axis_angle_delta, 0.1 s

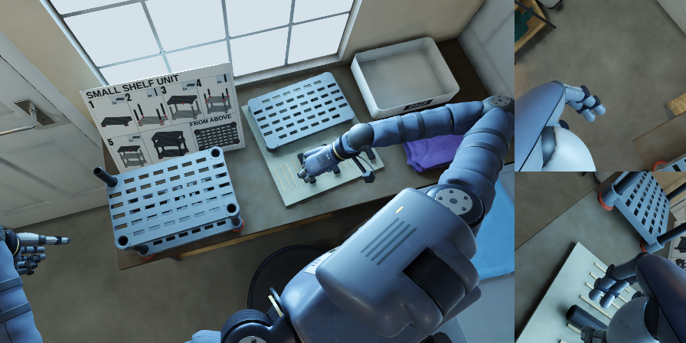R 353 -158 958, 10 -2 -99, 14 99 0, 28, tips 15 25 125, 24 68 126, 7 68 125, -10 40 66, -22 39 59. L 466 530 1166, -11 -46 -88, -20 -86 47, 72, tips 15 -3 124, 24 -90 125, 6 -90 125, -10 -40 66, -21 -39 60. Base. Camera 135 170 1976, 29 -17 -94, -51 -86 0

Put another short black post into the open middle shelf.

right position: 0.0 0.0 -0.3; rotation: 0.54 0.59 -0.60 0.1; thumb: 0.0 0.0 0.0; ring: 0.0 0.1 -0.1; little: 0.1 0.0 0.0
left gripper: 7.2; thumb: 0.0 0.0 0.0; index: 0.0 0.0 0.0; middle: 0.0 0.0 0.0; ring: 0.0 0.0 0.0; little: 0.0 0.0 0.0
base: 0.0 0.0 0.0
